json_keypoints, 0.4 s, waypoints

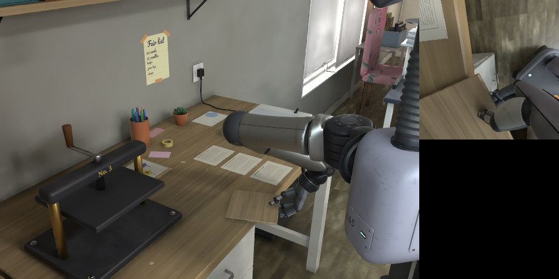R 122 -425 869, 94 -19 -29, -28 5 -96, 1, tips 15 38 103, 19 51 107, 4 52 105, -11 53 102. Camera 497 522 1564, -17 -89 -43, -98 19 -1
{"arm": {"points": [9.7, -402.6, 903.6, 125.4, -425.9, 879.4, 119.4, -424.8, 859.1], "thumb": [14.9, 37.9, 102.7], "index": [18.9, 51.4, 107.1], "middle": [3.8, 51.9, 105.2], "ring": [-10.7, 52.6, 101.9]}}

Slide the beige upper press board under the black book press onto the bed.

{"arm": {"points": [15.2, -406.0, 937.1, 131.0, -429.5, 914.0, 125.7, -428.3, 894.7], "thumb": [18.1, 68.4, 81.9], "index": [17.8, 41.0, 104.1], "middle": [3.3, 45.4, 101.9], "ring": [-10.0, 46.6, 100.0]}}
